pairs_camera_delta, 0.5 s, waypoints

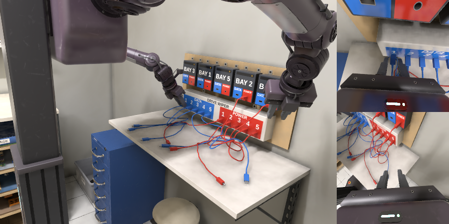R 309 7 702, 5 56 83, 99 9 -13, 27. L 70 -44 1278, 46 65 60, 59 28 -75, 27. Base. Camera 453, 5 -95 -31

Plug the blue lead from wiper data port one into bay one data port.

R: position x=+0 y=+0 z=+0 rotation rx=-0.2 ry=+0.4 rz=+0.2 | L: position x=-22 y=-17 z=-20 rotation rx=-0.3 ry=+7.4 rz=+2.5 grip=+3
